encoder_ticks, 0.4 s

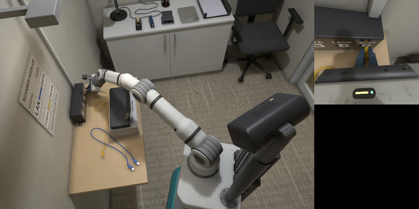R joints 30 66 51 44 32 94, 843 -360 59, 69 3 -73, 32 -91 26, 10. Torso joints 538. Base. Camera 125 447 1246, 17 -53 -83, -98 -21 -7
2391,2803,2623,2548,2417,3113,10,538,0,0,2048

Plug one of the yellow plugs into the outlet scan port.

2383,2823,2584,2528,2424,3143,0,538,0,0,2048
